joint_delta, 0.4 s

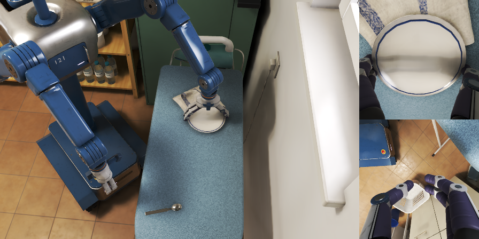R joints 133 -10 80 9 -52 2, 617 -152 932, 0 0 -100, 100 0 0, 20, tips 0 -19 145, 12 18 146, -12 18 147. L joints 130 15 80 -13 -48 -132, 608 332 891, 0 0 -100, 62 78 0, 126, tips 0 86 138, 12 -85 139, -12 -84 140. Torso joints 687. Camera 1171 -270 2063, -44 36 -82, 64 77 0

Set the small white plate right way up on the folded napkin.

R500500500500500500501t500499500i500499500m500500500 L510500501499491501500t500488505i500510505m500509504
